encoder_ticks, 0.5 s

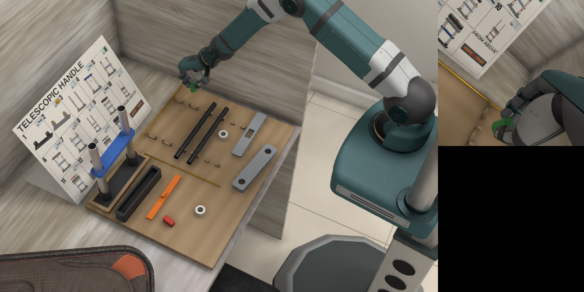R joints 4 59 89 -4 -5, 699 -29 131, -2 -6 -100, 100 1 -2, 12, tips 16 32 124, 21 59 125, 4 59 125. Torso joints 745. Base. Camera -82 989 1456, 34 -51 -79, -83 -56 1
2090,2718,3059,2007,1986,12,16,32,124,21,59,125,4,59,125,745,0,0,2048

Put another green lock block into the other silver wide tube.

1992,2606,3075,2120,1977,0,16,45,120,21,52,123,4,53,123,745,0,0,2048
